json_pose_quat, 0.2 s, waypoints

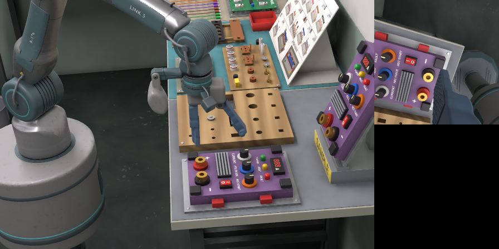R 367 -405 1016, -3 0 -100, -95 30 3, 90. Base. Camera 1 -1546 1827, 24 81 -54, 94 -33 -7
{"arm": {"position": [0.367, -0.405, 1.016], "rotation": [0.010, 0.593, -0.805, -0.009], "gripper": 0.090}, "base": [0.000, 0.000, 0.000]}

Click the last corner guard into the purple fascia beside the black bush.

{"arm": {"position": [0.372, -0.412, 1.045], "rotation": [0.005, 0.593, -0.805, -0.003]}}
